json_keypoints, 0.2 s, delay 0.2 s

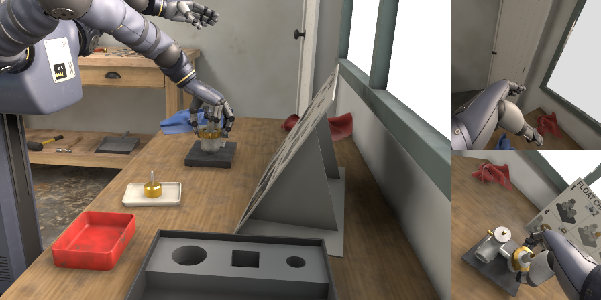R 551 -80 90, 0 0 -100, 99 13 0, 53, tips 15 14 124, 24 81 126, 6 82 125, -9 40 60, -21 39 54. L 489 242 347, 86 -15 -49, -30 -93 -23, 96, tips 15 12 123, 21 -106 124, 4 -106 125, -13 -107 122, -28 -104 102. Base. Camera 719 -1099 396, -12 94 -33, 99 13 1
{"right": {"points": [551.4, -79.4, 210.3, 515.4, -84.3, 90.3, 587.5, -75.1, 90.3], "thumb": [15.2, 13.5, 124.4], "index": [23.9, 80.8, 125.7], "middle": [5.9, 81.6, 125.4], "ring": [-9.4, 39.8, 59.6], "little": [-20.6, 39.2, 54.2]}, "left": {"points": [385.8, 259.8, 405.9, 471.4, 187.9, 333.4, 505.7, 295.6, 359.7], "thumb": [15.0, 12.0, 123.1], "index": [21.1, -105.6, 124.2], "middle": [3.9, -106.2, 125.3], "ring": [-12.6, -106.9, 121.5], "little": [-28.1, -104.4, 102.2]}, "base": [0.0, 0.0, 0.000]}

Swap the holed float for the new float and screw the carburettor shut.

{"right": {"points": [551.4, -79.4, 210.1, 529.5, -99.1, 90.2, 573.3, -61.1, 90.0], "thumb": [15.2, 22.5, 123.4], "index": [23.0, 76.9, 124.7], "middle": [5.9, 75.5, 124.4], "ring": [-10.4, 41.0, 56.4], "little": [-20.6, 40.2, 52.2]}, "left": {"points": [386.3, 259.7, 405.6, 471.8, 187.9, 333.0, 506.0, 295.5, 359.4]}}
